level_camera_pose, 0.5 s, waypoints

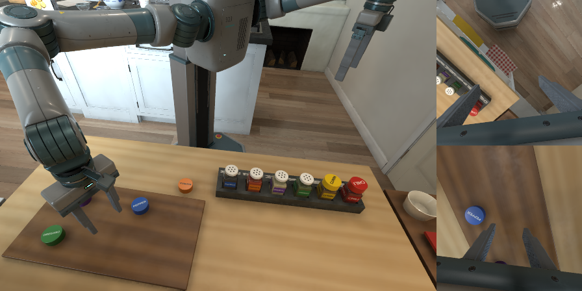R -258 520 278, 1 100 1, -56 1 -83, 60. L 423 274 669, 0 100 0, 65 0 76, 128. Base. Camera 593, 4 68 73, 100 -5 0
R436630319501600501444501417060 L606569417500600500565500576128 B500500500

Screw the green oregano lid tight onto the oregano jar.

R402634313500600501491501400060
